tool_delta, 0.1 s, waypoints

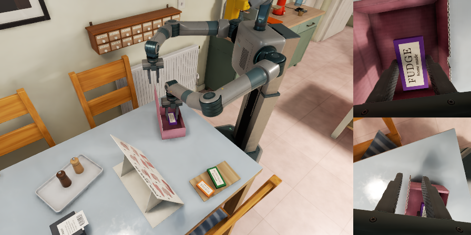R -136 845 1207, -2 99 14, 98 -1 19, 39. L -14 1029 1047, 0 100 0, 98 0 20, 53. Base. Camera 1100, 1 70 71, 100 -2 0

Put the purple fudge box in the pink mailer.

R501500500501500500500 L500500547500500500495 B500500500
